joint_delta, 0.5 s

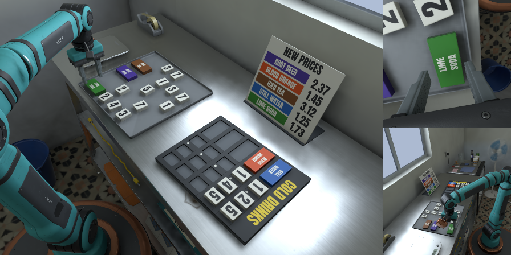R joints -44 -16 115 0 81 -46, 373 299 59, 0 0 -100, -100 0 0, 50. Camera 32 -649 730, 46 54 -70, 76 -65 0

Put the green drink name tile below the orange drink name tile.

R501504533500464499500
